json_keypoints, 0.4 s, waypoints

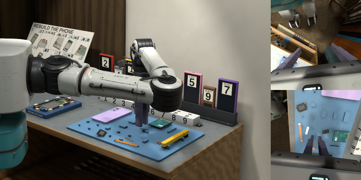R 259 -489 65, 1 1 -100, 74 -67 0, 19. L 337 159 181, 0 0 -100, 0 100 0, 128. Camera -1168 -424 639, 95 -3 -31, -3 -100 1
{"right": {"points": [257.6, -489.7, 184.7, 244.3, -475.9, 64.7, 273.1, -502.1, 64.8]}, "left": {"points": [337.4, 159.0, 300.7, 337.2, 232.7, 180.5, 337.4, 84.7, 180.9]}}

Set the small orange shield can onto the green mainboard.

{"right": {"points": [195.0, -550.9, 179.2, 185.6, -533.8, 59.2, 204.3, -568.0, 59.2]}, "left": {"points": [337.3, 159.1, 300.5, 337.2, 232.9, 180.4, 337.4, 84.9, 180.7]}}
